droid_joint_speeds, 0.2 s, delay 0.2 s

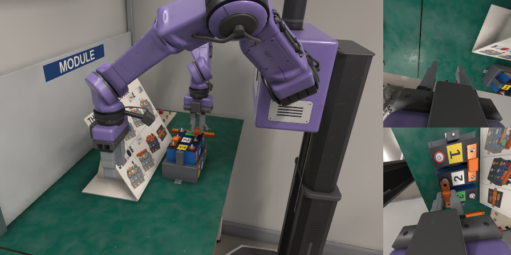R joints 134 5 44 129 -55 -43 20, 310 -40 952, 0 0 -100, 100 -10 0, 19. L joints 149 43 11 110 -39 -64 43, 467 337 1013, 0 0 -100, -3 -100 0, 46. Torso joints 820. Base. Camera 195 943 1435, 12 -89 -44, -99 -15 3

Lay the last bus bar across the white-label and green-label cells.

[-0.05, -0.06, -0.04, -0.03, -0.07, 0.07, 0.02, 0.85, 0.00, 0.00, 0.00, 0.00, 0.00, 0.00, 0.00, 0.51, 0.000, 0.000, 0.000, 0.00]
